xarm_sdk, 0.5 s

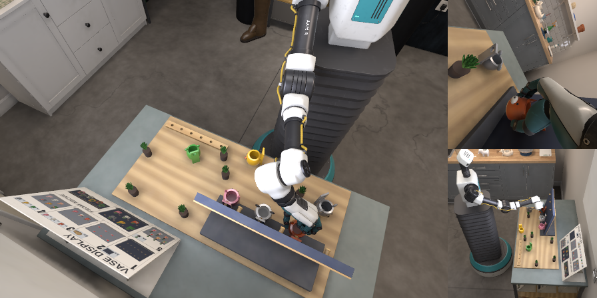R 649 -92 110, 38 6 -92, 1 100 7, 47, tips 15 14 125, 24 75 126, 6 76 126, -10 43 56, -22 41 51. Base. Camera 884 -269 914, -49 -11 -86, -21 98 -1
arm.set_servo_cartesian([648.9, -92.2, 110.4, 175.5, 22.4, 177.9])
arm.set_gripper_position(416)
arm.move_thumb(15.0, 13.6, 124.9)
arm.move_index(23.8, 75.3, 125.7)
arm.move_middle(6.2, 75.8, 125.6)
arm.move_ring(-9.7, 42.9, 55.6)
arm.move_little(-21.9, 41.5, 50.6)
base.move(0.0, 0.0, 0.0)

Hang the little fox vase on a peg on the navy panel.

arm.set_servo_cartesian([652.9, -92.9, 108.4, 175.5, 22.5, 177.9])
arm.set_gripper_position(284)
arm.move_thumb(15.2, 26.6, 123.7)
arm.move_index(23.4, 69.9, 124.3)
arm.move_middle(5.9, 69.2, 124.3)
arm.move_ring(-9.8, 43.1, 55.5)
arm.move_little(-21.6, 41.5, 50.6)
